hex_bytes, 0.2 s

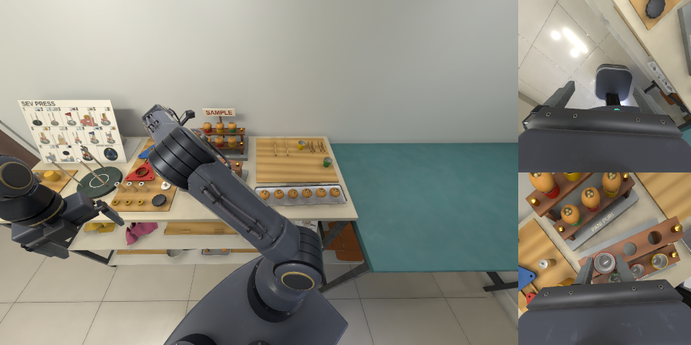R -260 528 561, 22 92 34, 85 -1 -53, 40. L -405 438 163, 0 100 0, 75 0 66, 110. Base. Head -41 50. Camera 687, 0 77 64, 100 0 0

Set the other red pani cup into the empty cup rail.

7BA7F18A38087F0823A86800800800800800800000800800800800800
